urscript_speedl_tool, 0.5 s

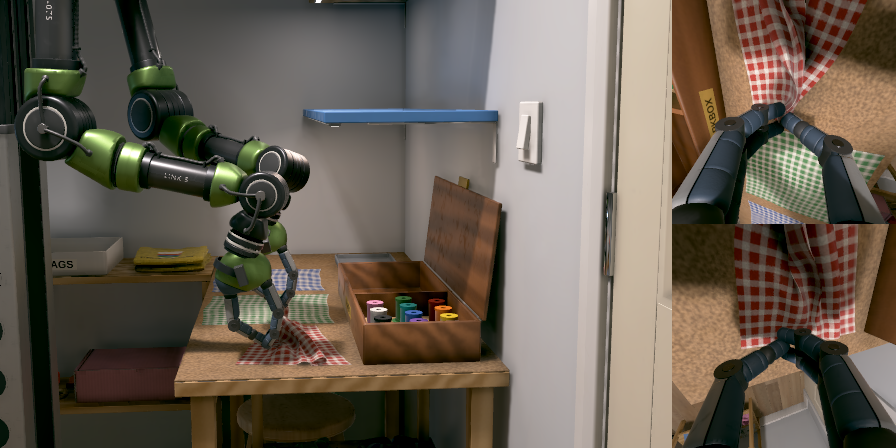R -117 372 1322, 29 96 1, 96 -29 5, 0, tips 0 -3 142, 12 1 145, -12 1 145. L -106 346 1501, 26 97 2, -96 26 -6, 0, tips 0 6 145, 12 -7 147, -12 -6 147. Base. Camera 410, 0 14 99, 100 1 0

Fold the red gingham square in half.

speedl(in_tool([0.003, -0.033, 0.015, 0.04, 0.01, 0.00]), a=5) # right
rq_move(255) # right
set_thumb([0.000, -0.004, 0.003]) # right
set_index([0.000, 0.004, 0.002]) # right
set_middle([0.000, 0.004, 0.002]) # right
speedl(in_tool([0.000, 0.000, 0.000, 0.00, 0.00, 0.00]), a=5) # left
rq_move(255) # left
set_thumb([0.000, 0.000, 0.000]) # left
set_index([0.000, 0.000, 0.000]) # left
set_middle([0.000, 0.000, 0.000]) # left
set_base([0.000, 0.000, 0.000])
